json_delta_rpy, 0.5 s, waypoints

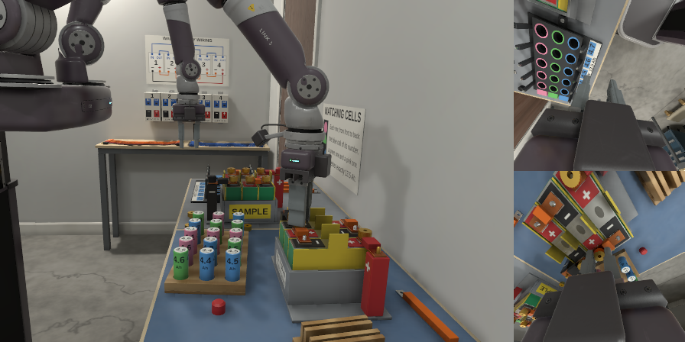R 541 -291 134, 0 -1 -100, -53 -85 1, 19. L 336 270 179, 0 0 -100, -99 -12 0, 34. Base. Camera 364 -890 349, 16 96 -21, 99 -15 3

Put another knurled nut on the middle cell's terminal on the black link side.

{"right": {"position": {"x": -0.2, "y": 0.5, "z": -1.0}, "rotation": {"roll": 0.2, "pitch": -0.2, "yaw": -65.4}, "grip": 0.00}, "left": {"position": {"x": 0.2, "y": 0.0, "z": -0.1}}, "base": {"forward": 0.1, "left": -0.3, "turn_left": 0.0}}
